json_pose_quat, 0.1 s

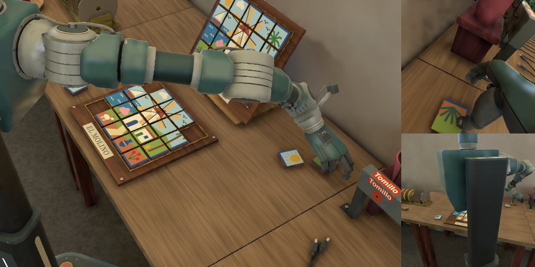R 374 -710 862, 15 -21 -97, -61 -79 7, 71, tips 8 4 124, 24 90 126, 7 90 125, -10 40 66, -21 39 60. Base. Camera -566 -641 1848, 67 23 -71, 33 -95 1
{"arm": {"position": [0.374, -0.710, 0.862], "rotation": [0.075, 0.940, -0.316, 0.106], "gripper": 0.071, "thumb": [0.008, 0.004, 0.124], "index": [0.024, 0.090, 0.126], "middle": [0.007, 0.090, 0.125], "ring": [-0.010, 0.040, 0.066], "little": [-0.021, 0.039, 0.060]}, "base": [0.000, 0.000, 0.000]}

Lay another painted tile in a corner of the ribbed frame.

{"arm": {"position": [0.396, -0.693, 0.866], "rotation": [0.010, 0.949, -0.315, 0.030], "thumb": [0.014, 0.004, 0.125], "middle": [0.006, 0.090, 0.125], "ring": [-0.010, 0.041, 0.066], "little": [-0.021, 0.039, 0.059]}}
